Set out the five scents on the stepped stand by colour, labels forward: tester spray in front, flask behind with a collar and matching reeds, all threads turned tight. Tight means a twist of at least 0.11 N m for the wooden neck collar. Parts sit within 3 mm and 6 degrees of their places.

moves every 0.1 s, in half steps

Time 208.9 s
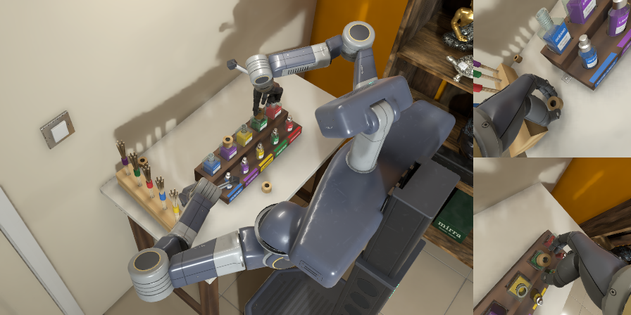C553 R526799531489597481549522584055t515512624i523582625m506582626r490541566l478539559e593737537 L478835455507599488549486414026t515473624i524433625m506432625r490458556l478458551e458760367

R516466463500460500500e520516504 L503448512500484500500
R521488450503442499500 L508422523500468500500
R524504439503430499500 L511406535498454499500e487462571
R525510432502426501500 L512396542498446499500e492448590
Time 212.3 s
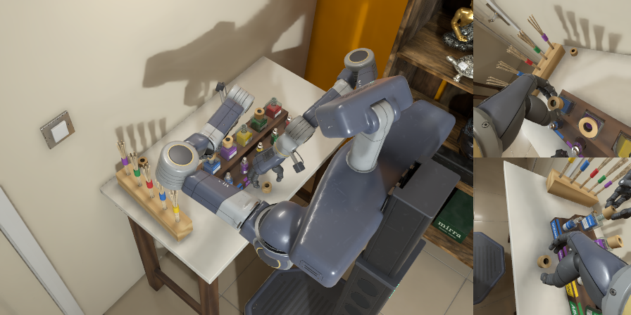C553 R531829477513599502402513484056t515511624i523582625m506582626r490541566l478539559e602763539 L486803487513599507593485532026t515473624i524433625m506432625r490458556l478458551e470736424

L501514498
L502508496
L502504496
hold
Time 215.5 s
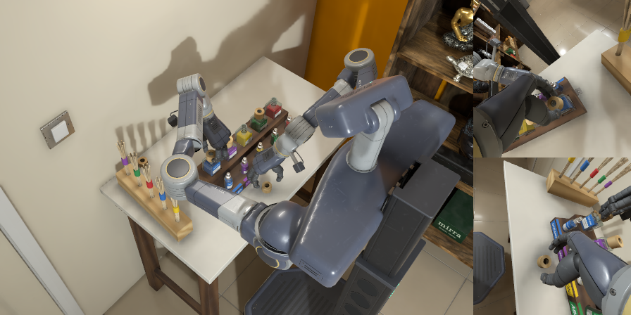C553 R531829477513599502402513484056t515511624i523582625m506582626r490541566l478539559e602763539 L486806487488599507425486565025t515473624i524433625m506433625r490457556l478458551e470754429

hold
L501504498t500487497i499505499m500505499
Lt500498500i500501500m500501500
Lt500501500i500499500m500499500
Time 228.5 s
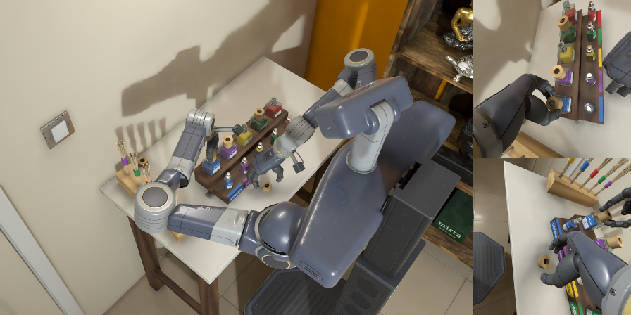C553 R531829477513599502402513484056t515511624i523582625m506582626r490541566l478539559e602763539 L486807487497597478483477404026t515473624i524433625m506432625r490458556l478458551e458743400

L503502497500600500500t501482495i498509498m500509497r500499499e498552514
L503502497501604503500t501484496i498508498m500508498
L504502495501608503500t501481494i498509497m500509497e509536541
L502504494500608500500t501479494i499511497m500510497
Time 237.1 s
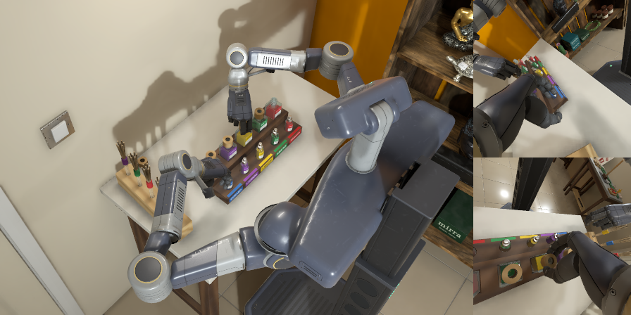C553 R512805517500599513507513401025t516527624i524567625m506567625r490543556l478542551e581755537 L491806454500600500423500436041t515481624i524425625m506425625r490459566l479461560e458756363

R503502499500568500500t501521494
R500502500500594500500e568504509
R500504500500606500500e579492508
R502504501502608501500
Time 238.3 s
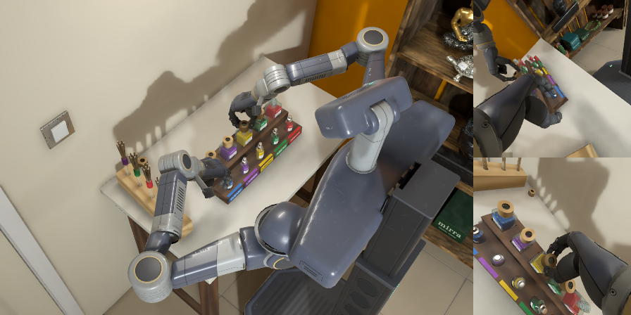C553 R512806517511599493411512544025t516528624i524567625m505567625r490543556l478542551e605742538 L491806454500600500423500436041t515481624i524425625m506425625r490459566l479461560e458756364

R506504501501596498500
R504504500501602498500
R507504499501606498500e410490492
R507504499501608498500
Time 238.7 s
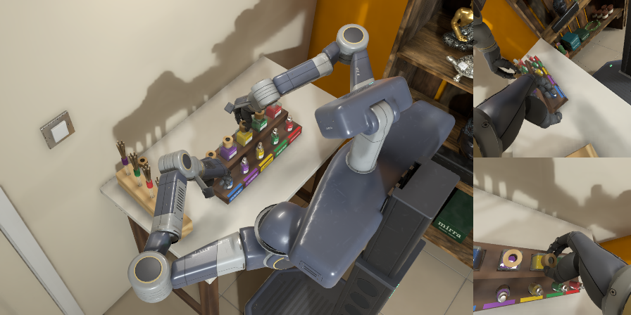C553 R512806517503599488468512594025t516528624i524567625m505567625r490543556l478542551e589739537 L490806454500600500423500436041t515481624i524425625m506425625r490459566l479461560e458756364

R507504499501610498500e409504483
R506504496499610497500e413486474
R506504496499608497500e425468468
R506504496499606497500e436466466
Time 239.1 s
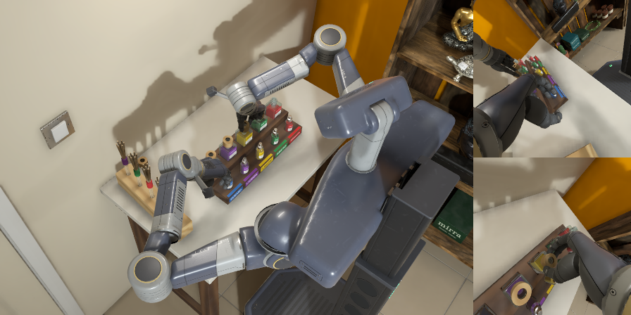C553 R512806517493599489547513587025t516527624i524567625m505567625r490543556l478542551e572735532 L490806454500600500423500436041t515481624i524425625m506425625r490459566l479461560e458756364

R507502494501604498500e448472469
R506502496501582498500e466484479
R503502497498554499500e477482482
R503502497498530499500
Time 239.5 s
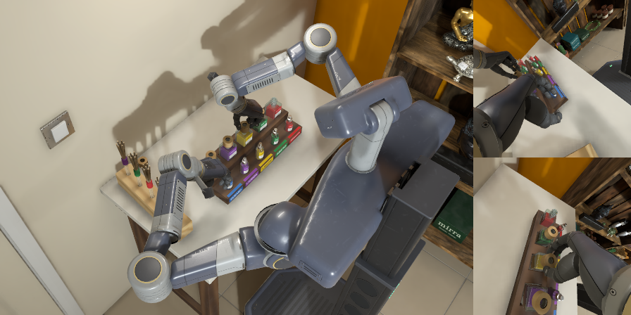C553 R512806516489599494585512551025t516527624i524567625m505567625r490543556l478542551e564730527 L490806454500600500423500436041t515481624i524425625m506425625r490459566l479461560e458756363

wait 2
R504504500t500516495i498492498m501492497
Rt500506499i499497500m500497499
Rt500499500i500501500m500501500
R503500499500498500500t500499500i500502500m499502500
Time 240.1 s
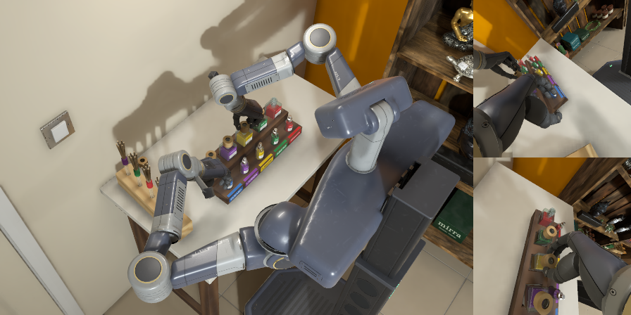C553 R512806517489599494586512549028t516525624i524568625m505567625r490543556l478542551e564730527 L490806454500600500423500436041t515481624i524425625m506425625r490459566l479461560e458756363

R503500499499484502500t500498500i500504500m500504500
R503498499499464502500t500497500i500504500m500505500e507486499
R502498501499436502500t499493500i500506500m500507500r500500503l500499501
R502498501497412501500t499493500m501505500r500498506l501498505
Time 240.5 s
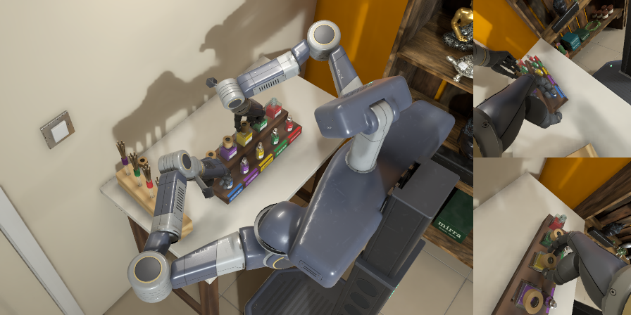C553 R512806516491599490562514577039t516520624i524574625m505574625r490543557l478541551e566727527 L490806454500600500423500436041t515481624i524425625m506425625r490459566l479461560e458756363

R500498500498400499500t499496500r500499504l500498504e545502521
R500500500498396499500r500498505l501499506e558522531
R500500500497396501500r500499504l501499504e568530534
R500500500497396501500r500498503l501499504e578544536
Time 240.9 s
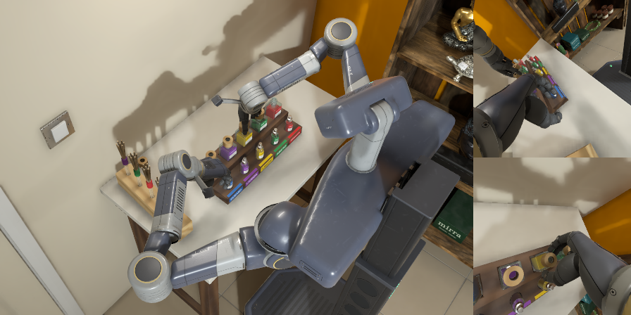C553 R512806517502599485488515598043t515518624i524576625m506575625r490541564l479539558e579730533 L490806454500600500423500436041t515481624i524425625m506425625r490459566l479461560e458756363

R501500498498396499500r500500502l500500502
R501500498498398499500r500500502l500500501
R499498497498398499500e576542515
R499498497498400499500
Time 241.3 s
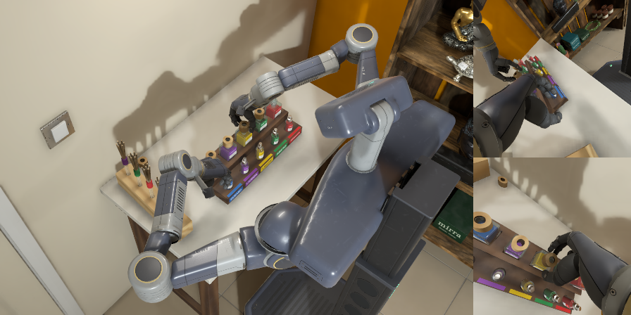C553 R512806516512599488428517568043t515518624i524576625m506575625r490540566l478539559e596739538 L491806454500600500423500436041t515481624i524425625m506425625r490459566l479461560e458756363

R501500498498404499500
R501500498501406498500
R502500496501408498500
R502500496501408498500
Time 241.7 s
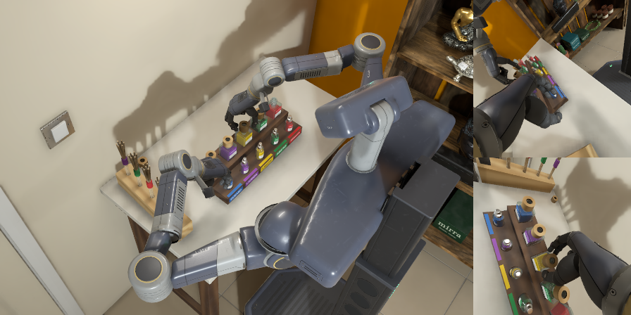C553 R512806516518598501402518495043t515518624i524576625m506575625r490540566l478539559e604748539 L491806454500600500423500436041t515481624i524425625m506425625r490459566l479461560e458756364

R502500496501404498500e483542504
R502500496501400498500
R503500497501396498500e456524501
R504500495501394498500
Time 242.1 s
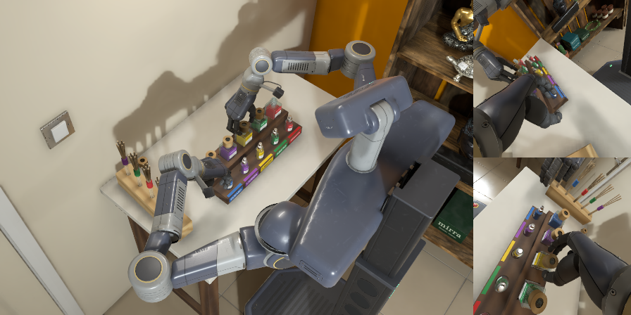C553 R512806517514598514433520428043t515518624i524576625m506575625r490540566l478539559e598756539 L491806454500600500423500436041t515481624i524425625m506425625r490459566l479461560e458756364

R503498497503394499500e434508496
R503500497503394499500
R503498497502396501500e436486492 Le500500500
R505498498502396501500
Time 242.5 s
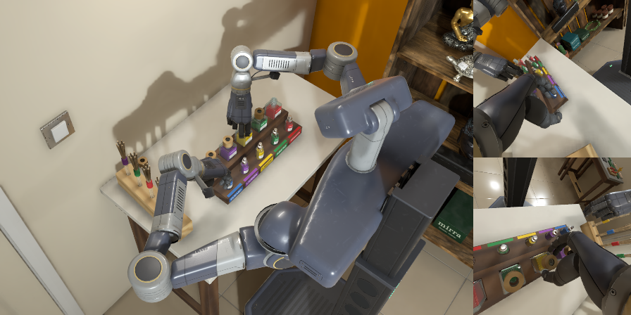C553 R512806516499598521506521402043t515518624i524576625m506575625r490540566l478539559e584756538 L490806454500600500423500436041t515481624i524425625m506425625r490459566l479461560e458756363

R504498500504396502500e445482487
R504500500502398501500e452472486 L503498499
R504500502502414501500e460466487
R502500501502440501500e476462490
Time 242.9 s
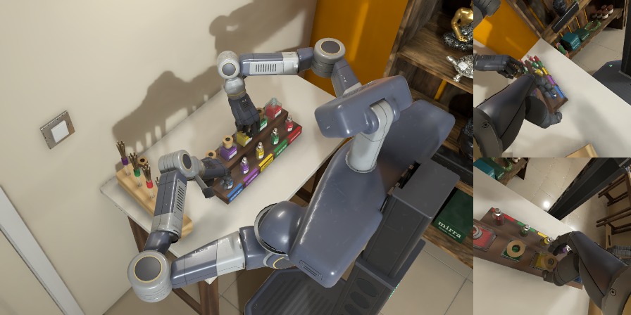C553 R512806516485597516567522429043t515518624i524576625m506575625r490540566l478539559e574750535 L491806454500600500423500436041t515481624i524425625m506425625r490459566l479461560e458755363

R503498499500466500500e486462492
R503498499500486500500
hold
hold
hold
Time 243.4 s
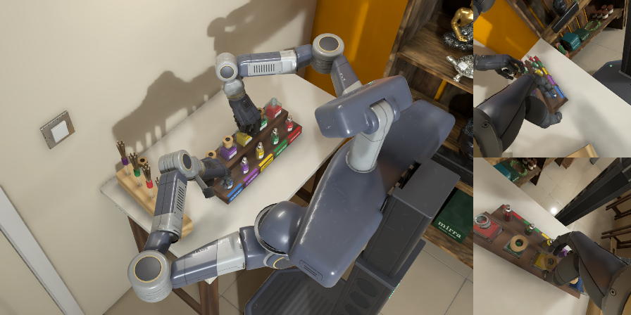C553 R512806516483597515574522437043t515518624i524576625m506575625r490540566l478539559e572745534 L491806454500600500423500436041t515481624i524425625m506425625r490459566l479461560e458756363

Rt500505500i500495500m500495500
hold
Rt500505500i500495500m500495500
Rt500504500i500495500m500495500
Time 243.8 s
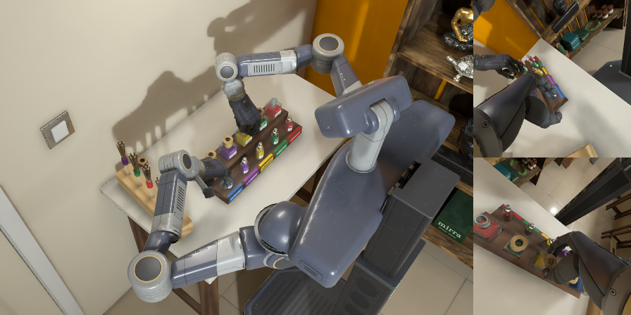C553 R512806516483597515574522437033t515522624i524570625m506570625r490540566l478539559e572745534 L491806454500600500423500436041t515481624i524425625m506425625r490459566l479461560e458756363

Rt500504500i500495500m500495500
Rt500499500i500495500m500495500
Ri500499500m500495500
Rt500506499i499497499m500499499
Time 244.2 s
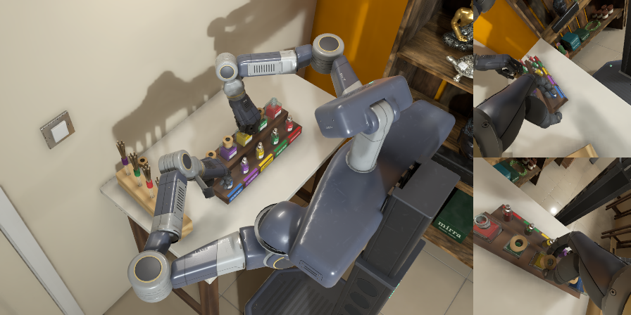C553 R512806516483597515574522437030t515521625i524567626m506565626r490540566l478539559e573745534 L491806454500600500423500436041t515481624i524425625m506425625r490459566l479461560e458756363

Rt501516496i499495498m500497498r500500498l501501498
Rt502524494i499491497m500494497r500500497
R503500499500510500500t502523494i499489497m500491497l501500497
R503500499500526500500t502521494r500500497l500500498
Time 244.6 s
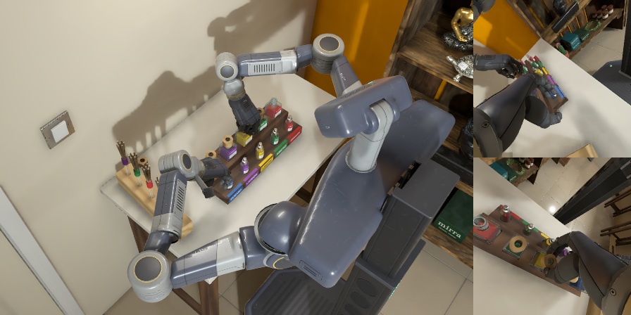C553 R512806516484597516570522432026t514525624i524566625m507566625r490540563l479539557e573746534 L491806454500600500423500436041t515481624i524425625m506425625r490459566l479461560e458756363

R501500498500552500500m499490496r500500497l500500498
R498502499500580500500i498489497l500500498e528508510
R498502499502598501500t504521494r500500497l501501498e545500513
R500502500502606501500e551498513
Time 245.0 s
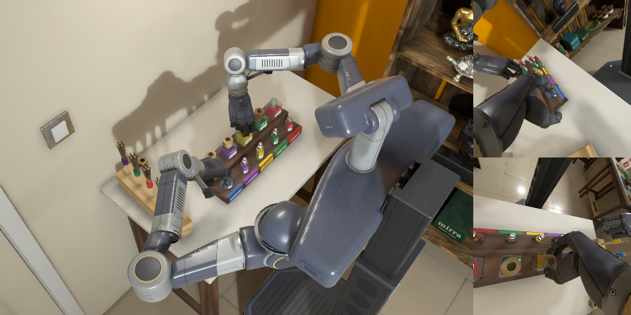C553 R512806516497597523517523404026t514525624i524566625m506566625r490540560l479540554e579747537 L491806454500600500423500436041t515481624i524425625m506425625r490459566l479461560e458756363

R499502502499608502500r500501497l500501498e558494512
R499502502499608502500
R501502503502608501500e555478504
R501502503502608501500r500501498l500501498
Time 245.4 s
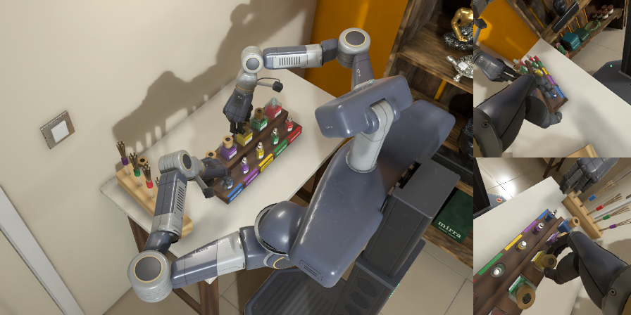C553 R512806517514597518440523423026t514525624i524566625m506566625r490541558l478541553e592743538 L491806454500600500423500436041t515481624i524425625m506425625r490459566l479461560e458756363

R503504503500604500500
R505504504500598500500e536472496
R505504504502594501500t505521494r500501499e524500499
R506504502502594501500e517506501
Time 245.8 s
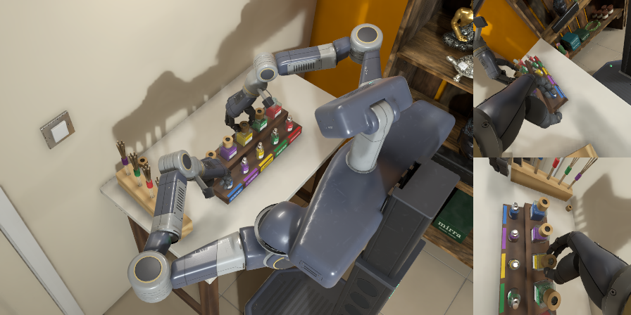C553 R512806517522598503404522485026t514525624i524566625m506566625r490542556l478542551e600739538 L491806454500600500423500436041t515481624i524425625m506425625r490459566l479461560e458756363

R507504503500594500500e500506500
R507504503501596498500e489496500
R506504501501598498500e471506501
R506504501501600498500
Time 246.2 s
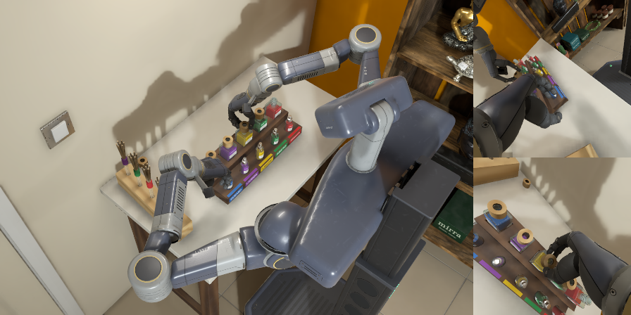C553 R512806517518598487419522554026t515525624i524566625m506566625r490543556l478542551e599740538 L491806454500600500423500436041t515481624i524425625m506425625r490459566l479461560e458756364

R509504499501604498500
R509504499501606498500e437478490
R508504497501606498500e431484488
R508502497501606498500
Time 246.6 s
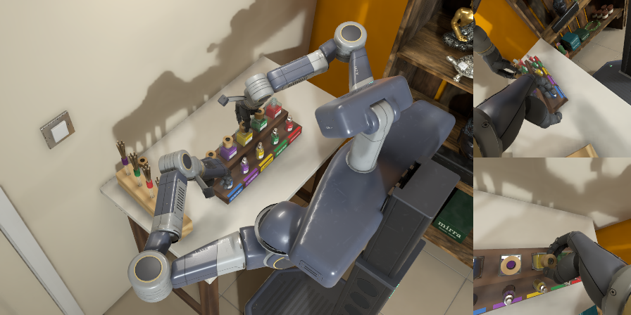C553 R512807517503597478483522596026t515525624i524567625m506566625r490543556l478542551e587736536 L491806454500600500423500436041t515481624i524425625m506425625r490459566l479461560e458756364

R507502494499602497500e435494485
R506502496499580497500e448488484
R504502495501554498500
R504502495501528498500
